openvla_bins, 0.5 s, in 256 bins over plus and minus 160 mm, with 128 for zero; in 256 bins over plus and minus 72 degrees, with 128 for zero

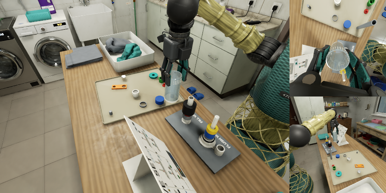R 109 -74 585, 2 74 67, 91 -29 28, 56. Camera 612, -3 -74 -67

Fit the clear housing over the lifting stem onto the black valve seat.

197 146 71 127 102 104 105
